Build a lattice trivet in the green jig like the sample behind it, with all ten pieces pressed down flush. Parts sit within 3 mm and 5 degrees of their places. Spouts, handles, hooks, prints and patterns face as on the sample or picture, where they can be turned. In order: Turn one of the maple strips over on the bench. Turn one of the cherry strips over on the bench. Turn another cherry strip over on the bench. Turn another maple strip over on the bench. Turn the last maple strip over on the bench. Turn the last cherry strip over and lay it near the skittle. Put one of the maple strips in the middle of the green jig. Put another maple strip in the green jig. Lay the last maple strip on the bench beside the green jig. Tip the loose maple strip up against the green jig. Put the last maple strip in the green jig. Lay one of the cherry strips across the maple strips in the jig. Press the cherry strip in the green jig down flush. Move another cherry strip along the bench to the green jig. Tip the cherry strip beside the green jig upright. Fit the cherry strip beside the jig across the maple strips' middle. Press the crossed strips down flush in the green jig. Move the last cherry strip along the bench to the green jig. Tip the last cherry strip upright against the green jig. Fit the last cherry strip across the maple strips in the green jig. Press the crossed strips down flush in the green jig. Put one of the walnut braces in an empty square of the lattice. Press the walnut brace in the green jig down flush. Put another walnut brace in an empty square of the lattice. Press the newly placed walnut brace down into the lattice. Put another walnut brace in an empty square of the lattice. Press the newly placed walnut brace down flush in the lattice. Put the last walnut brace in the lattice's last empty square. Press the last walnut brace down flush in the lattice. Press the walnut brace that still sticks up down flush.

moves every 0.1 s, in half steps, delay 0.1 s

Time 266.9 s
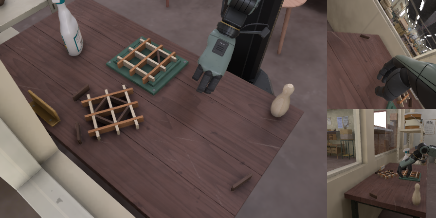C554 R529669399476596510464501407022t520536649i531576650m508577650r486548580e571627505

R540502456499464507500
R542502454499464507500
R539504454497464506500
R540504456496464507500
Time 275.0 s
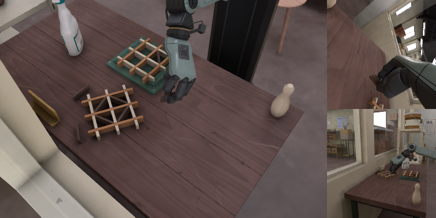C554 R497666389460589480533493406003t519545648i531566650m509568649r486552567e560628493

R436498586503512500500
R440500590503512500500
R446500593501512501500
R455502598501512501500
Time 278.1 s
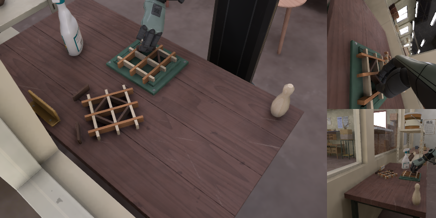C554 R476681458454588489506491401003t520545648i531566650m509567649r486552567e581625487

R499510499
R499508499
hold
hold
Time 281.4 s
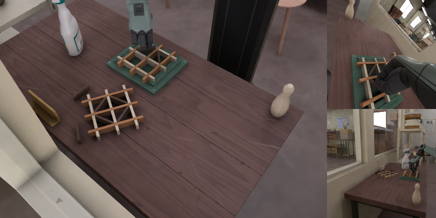C554 R477679457497600502510502401000t519551648i531561650m508560648r486549575e556628489

R501526501t500504499i499497499m500501501r500501497
R501528501r500501499
R503526503r500501502
R504530504r500500503
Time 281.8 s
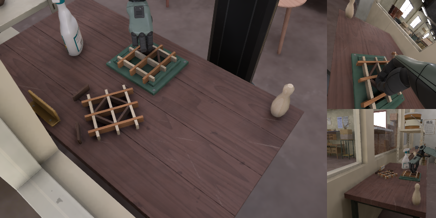C554 R477682457497600502510502400000t520550648i531561650m508560647r486549572e556628489

R504534504
R504538504
R504540504
hold
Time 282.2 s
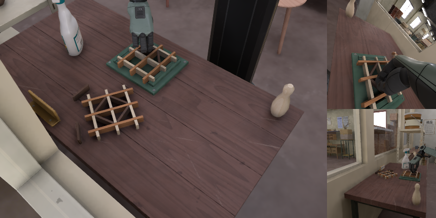C554 R477682457495600502510502401000t519551648i531561650m508560646r486549575e557628489

hold
R504522504t500502499i500498499m500500501
R504504504t500500501i500499500m500499500
R504490504t500499500i500501500m500500499
R501476499t500499500m500501499
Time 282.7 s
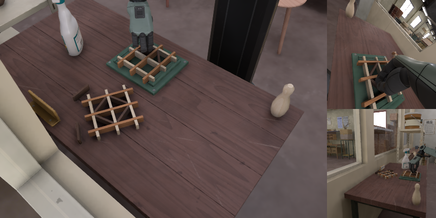C554 R477681457497600502510503401000t519550648i531562650m508561647r486549575e557628489

R484464473500504500500t500497500i500505500m500503500r500500501
R468460447500508500500t500493500i500510501m500508502r500499503
R458472431499520501500t500489500i500512500m500512502r500499504
R452484426497530506500t500491500m500511502
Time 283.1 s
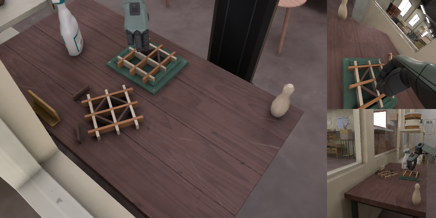C554 R473674450497600503505503400003t520545648i531569651m508566648r486549577e553628489

R457490427496536507500m500506501r500500502
R459492430496538507500i500501500
R461494431497538509500
R458496431499538507500
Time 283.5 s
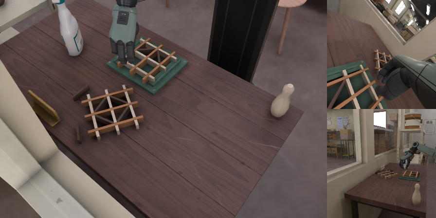C554 R463672434494600503477501403017t520538648i531575650m508575649r486548579e550628487

R457498430499538507500
R457500430497538509500
R459500430500538508500
R459498430500538508500
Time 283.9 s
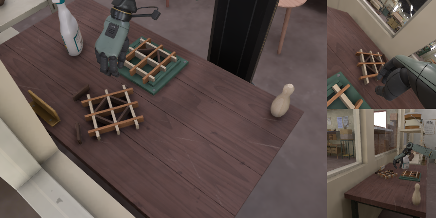C554 R454672418491599505451500413017t520538648i531575650m508575649r486549579e546627484

R458500431500538508500
R457504430500538508500
R458504428502536507500
R458502428503536508500
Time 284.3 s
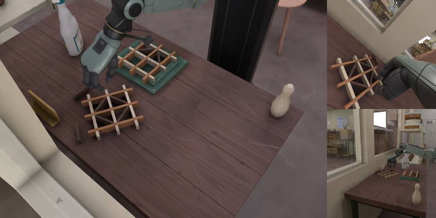C554 R445672403488599510428498431017t520538648i531575650m508575649r486549579e539626476

R457502430503538508500
R458506431502538507500
R461506434503534506500
R462506438503532506500
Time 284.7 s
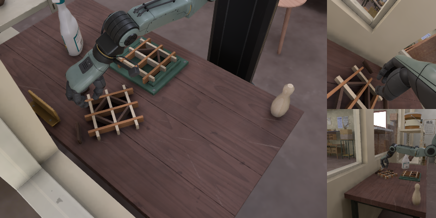C554 R436673387488598515411496454017t520538648i531575650m508575649r486549579e529620461

R467508445503526506500
R473510454503518503500
R473512457503514503500
R475514462500510503500
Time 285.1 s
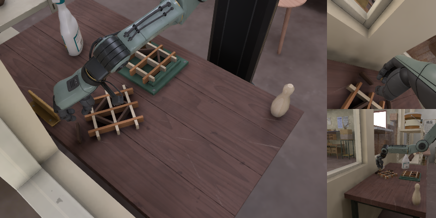C554 R429675376489597520405495470017t520538648i531575650m508575649r486549579e519610445

R486520478
R494522492500502500500
R499514499
hold
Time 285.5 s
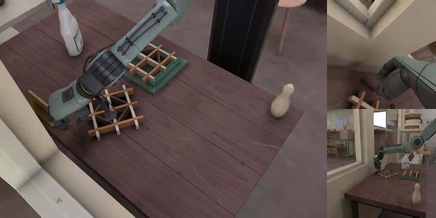C554 R426679371489597521404495474017t520538648i531575650m508575649r486549579e513602436

R501500501
hold
hold
R500508500
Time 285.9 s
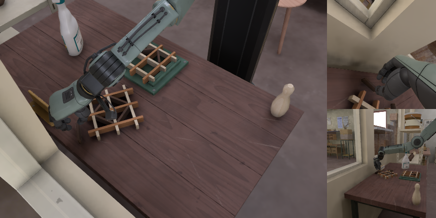C554 R426679372489597521404494474017t520538648i531575650m508575649r486549579e513602436

R500516500
R500528500
R500536500
R500532500
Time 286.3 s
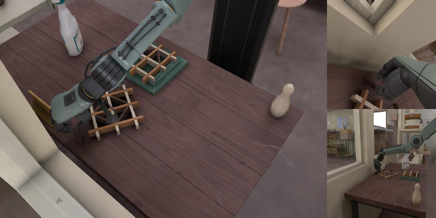C554 R426684372489597521404494474017t520538648i531575650m508575649r486549579e512600435

R500518500
R501510501
R500502500
hold
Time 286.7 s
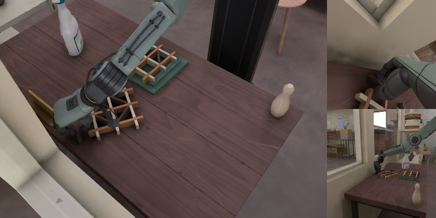C554 R426688372489597521404494474017t520538648i531575650m508575649r486549579e511597432

hold
Rt500501501i500498500
R500502500t500504501i500495500m501496501
Ri500494500
Rt500506500i500494500m500496500
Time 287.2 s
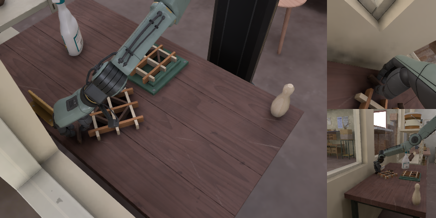C554 R426688372489597521404494474013t520540649i531572650m508573650r486549579e510597432

Rt500506500i500494500m500494500
Rt500506500i500494500m500494500
Rt500502499i499498499m500499499
R500500500t501515495i498494497m499496497r500500499
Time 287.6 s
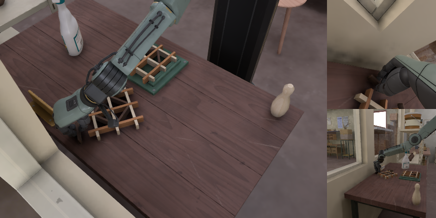C554 R426688371489597521404494474005t519543650i532567651m509568651r486549579e510597432

R500490500t503527489i497489495m499490494r500500496
R500474500t504535484i497484493m499485492
R501458504t505533485r500500496
R504444507i496483493r500500497
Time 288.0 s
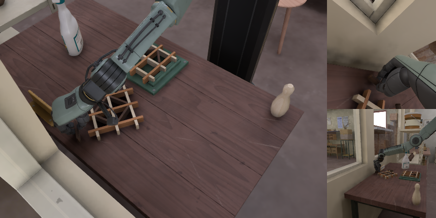C554 R426684371489597521404494474003t519546649i531567650m509569649r486549576e512599434

R509444514r500500497
R516456529500502500500r500501497
R522464544
R528468552500504500500r500501497
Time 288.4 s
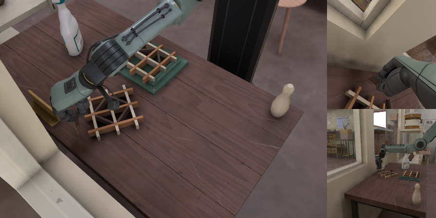C554 R429673376488597520403494475003t519546648i530567650m509569649r486549572e517607441

R536476569501506501500
R543486581503506500500r500501497
R546492590501506499500
R546496590501508499500
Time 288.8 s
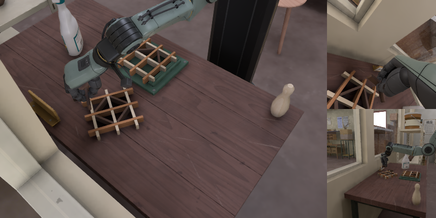C554 R437668392489597521403493478003t519546648i530567650m509568649r486550569e527617454

R548500591501508499500r500501499
R548502591501506499500
R548502591503506500500
R548504591503508500500
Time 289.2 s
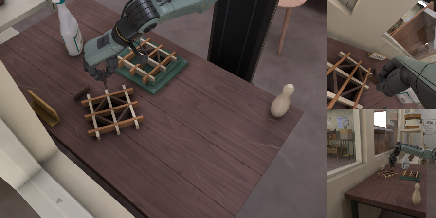C554 R448667412490597521402494482002t519546648i530567650m509568649r486551568e539625470

R548506591501508499500
R548508591501506499500
R546510590501506499500
R546514587501506499500
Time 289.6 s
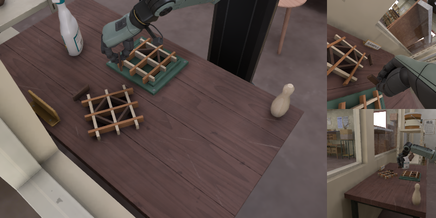C554 R458668432491597521401494487002t519546648i530567650m509568649r486551568e552628485

R542518577503506500500
R532524562
R517526534
R506524508500500500500
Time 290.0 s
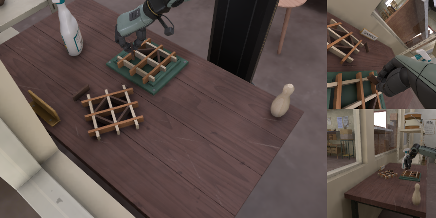C554 R466672448492597522401494490002t519546648i530567650m509568649r486551568e565628496

R500514500
hold
hold
hold
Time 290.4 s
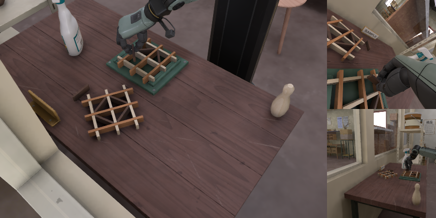C554 R466675448492597522401494490002t519546648i530567650m509568649r486551568e567627497

hold
hold
R501512501506506503500
R504522501510510504500
R503520500509506503500
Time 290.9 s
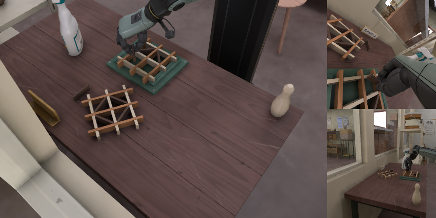C554 R467676448491597524401493492002t519546648i530567650m509568649r486551568e566627497

R501514499503502500500
R500508497
R500504494
R500504497494500500500
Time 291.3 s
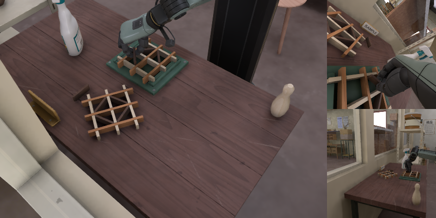C554 R467679448491596528400492494002t519546648i530567650m509568649r486551568e565628497

R500504503490500499500
R500508506490500499500
R501510504493500499500
R501514504
